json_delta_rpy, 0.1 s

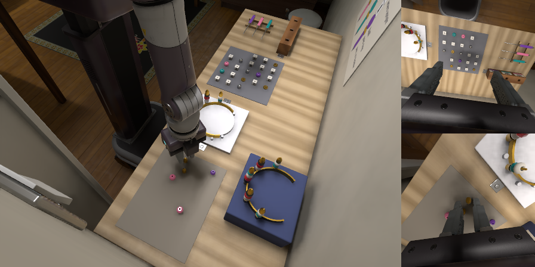R 360 -309 824, -1 0 -100, 56 83 0, 22. L 345 136 1062, 0 0 -100, 0 100 0, 94. Base. Camera 518 -566 1398, -22 49 -84, 90 44 3

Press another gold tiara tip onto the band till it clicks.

{"right": {"position": {"x": -0.2, "y": -0.1, "z": -6.5}}}
